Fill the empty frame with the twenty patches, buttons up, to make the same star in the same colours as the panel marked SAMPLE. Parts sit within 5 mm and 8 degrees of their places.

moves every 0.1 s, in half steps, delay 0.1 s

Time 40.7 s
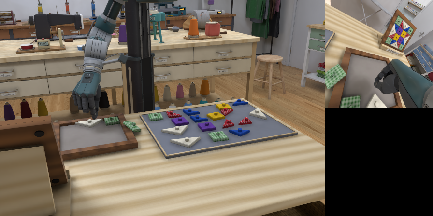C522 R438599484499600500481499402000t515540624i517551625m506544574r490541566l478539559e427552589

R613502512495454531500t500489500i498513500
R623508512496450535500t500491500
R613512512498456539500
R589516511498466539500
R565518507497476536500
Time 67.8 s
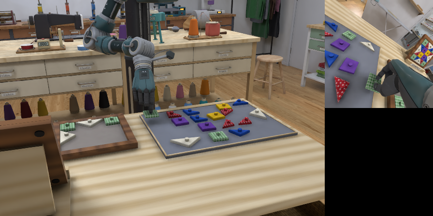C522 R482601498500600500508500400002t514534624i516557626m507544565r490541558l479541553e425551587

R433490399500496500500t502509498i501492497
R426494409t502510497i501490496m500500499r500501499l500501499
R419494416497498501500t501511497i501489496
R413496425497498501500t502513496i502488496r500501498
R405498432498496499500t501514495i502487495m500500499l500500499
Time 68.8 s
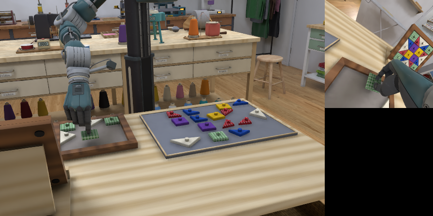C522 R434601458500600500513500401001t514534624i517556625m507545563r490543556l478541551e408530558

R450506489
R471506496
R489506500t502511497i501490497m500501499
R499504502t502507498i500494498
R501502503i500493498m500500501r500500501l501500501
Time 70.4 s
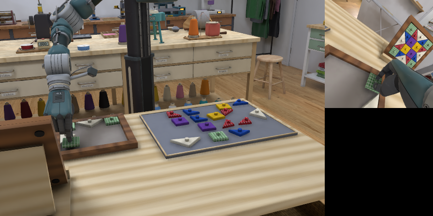C522 R423605456500600500517500401002t515534625i516557626m507545564r490543557l479541552e406526555

R493508495
R492504492
R492502492
R497504497t499507498i501492497m500500501r500500501
R500506500
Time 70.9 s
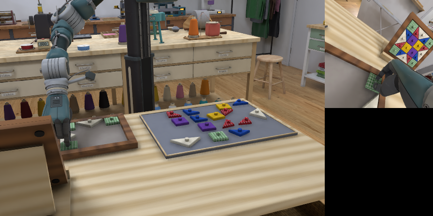C522 R421607454500600500517500401002t515534625i516557626m507545564r490543557l479541552e407527553

hold
Rt500509498
Rt501510497i502491497r500500499
Rt501512497i502489497m500500499
Rt500509497i501492497
Rt500503499i500497499
R501500503t500499500i500501500m500500501r500500501
Rt500498500i500502500
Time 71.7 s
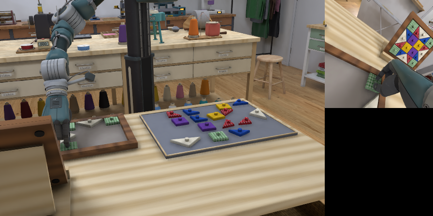C522 R421608454500600500517500401003t515533624i516557626m507545564r490542557l479541552e408527552

Rt500498500i500502500
R501498503t499497500i499503500
R503496503t499495500i499504500
R503492503
R503486503t500499500i500503500m500500502r500499502l500499502
R503480503t501502500i500502500r500499504
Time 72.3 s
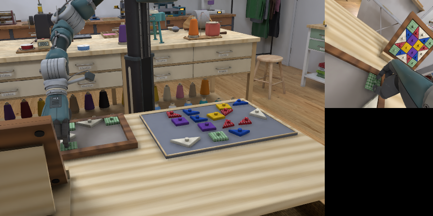C522 R421607454500600500517500401011t514527624i515561626m507545565r490542558l479541552e407527553

R507476503m500498505r500499505l501497503
R526478511500496500500m499498504r500499505l501498503
R549480522500490500500t500501500m499501504r500499503l501498503
R585482535500484500500m499501503r500500502l500500502
R613484545499478502500m500500502r500500502
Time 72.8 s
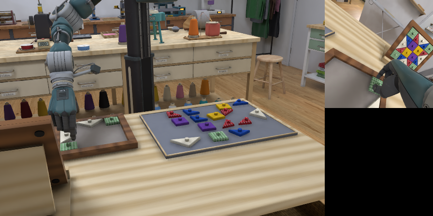C522 R428602457500600500521500402009t515530624i516563626m506544571r490540565l479538557e405526555

R629490550500474500500m500500502l500500501
R631496551502474501500m500500502l500500501
R631498551502476501500l500500501
R631500551500476500500
R631500551500474500500l500501501
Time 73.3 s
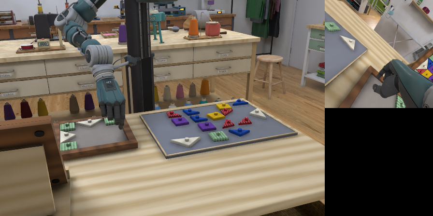C522 R462600469499600500542500409009t515530624i516563626m506544574r490540566l479538558e408531558

R629500550500474500500
R629500550501474498500
R629500550501474498500
R629500550500476500500
R629500550500476500500
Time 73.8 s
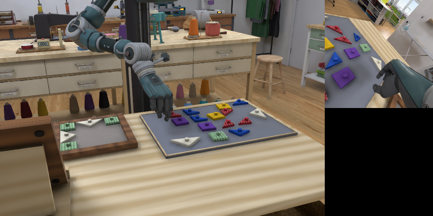C522 R497600482500600500563500422009t515530624i516563626m506544574r490540566l479539559e419539554

R629498550500474500500
R627498549500474500500
R627500549501476498500
R627500549501476498500
R629498550500476500500
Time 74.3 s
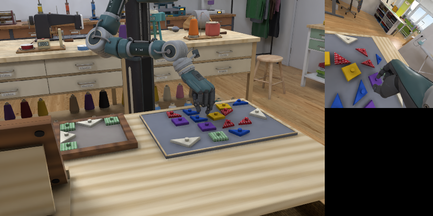C522 R532600495500600500579500439009t515530624i516563626m506544574r490540566l479539559e438548548

R629498550500476500500
R629502550501476498500
R623504547501476498500
R612506543498478499500
R600506537498480499500
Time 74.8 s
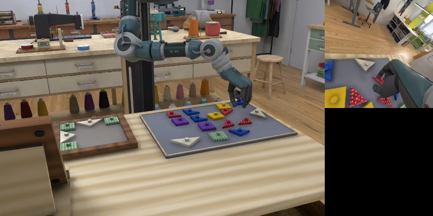C522 R567601507499600501591501458009t515530624i516563626m506544574r490540566l479539559e464552545

R575508528501486498500
R550508520501490498500
R527506514
R512504507
R503504503
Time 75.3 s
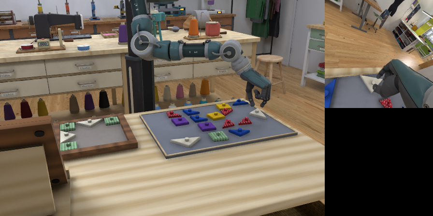C522 R582603513500600500595500468009t515530624i516563626m506544574r490540566l479539559e480552545

hold
hold
R499500502
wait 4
R498500504
hold
hold
R498498504
hold
hold
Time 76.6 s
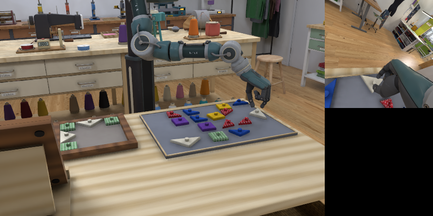C522 R582604513500600500595500468009t515530624i516563626m506544574r490540566l479539559e480552545

R500506500
R501512498
R503516499
R502518501
R501514503
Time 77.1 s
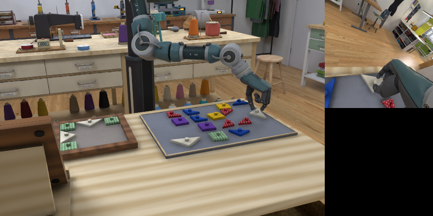C522 R582607512500600500595500468009t515530624i516563626m506544574r490540566l479539559e481552545

R501508503
R498504504
hold
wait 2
Rt500505500i500495500
R499504502
